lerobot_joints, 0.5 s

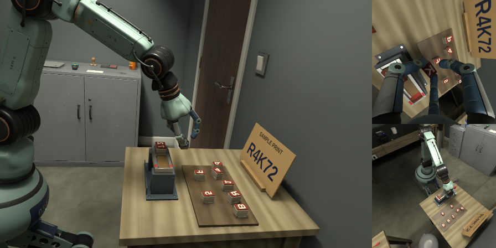R joints 13 -1 105 21 41 22, 502 -58 136, 43 10 -90, 64 -74 22, 31, tips 0 -25 147, 17 10 145, -22 12 146. Torso joints 118. Base. Camera 385 -788 458, 14 93 -35, 99 -10 12
{"j1.pos": 12.7, "j2.pos": -0.6, "j3.pos": 105.5, "j4.pos": 20.7, "j5.pos": 41.0, "j6.pos": 21.8, "grip.pos": 22, "thumb_x.pos": 0.0, "thumb_y.pos": -25.4, "thumb_z.pos": 146.6, "index_x.pos": 17.2, "index_y.pos": 10.2, "index_z.pos": 144.9, "middle_x.pos": -22.0, "middle_y.pos": 12.5, "middle_z.pos": 146.2, "t1.pos": 117.9, "forward.pos": 0.0, "left.pos": 0.0, "turn_left.pos": 0.0}

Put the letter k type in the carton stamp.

{"j1.pos": 8.6, "j2.pos": -5.2, "j3.pos": 110.0, "j4.pos": 2.7, "j5.pos": 36.9, "j6.pos": 58.6, "grip.pos": 11, "thumb_x.pos": 0.0, "thumb_y.pos": -21.2, "thumb_z.pos": 144.9, "index_x.pos": 16.8, "index_y.pos": 10.1, "index_z.pos": 144.7, "middle_x.pos": -18.0, "middle_y.pos": 7.4, "middle_z.pos": 144.3, "t1.pos": 117.9, "forward.pos": 0.0, "left.pos": 0.0, "turn_left.pos": 0.0}
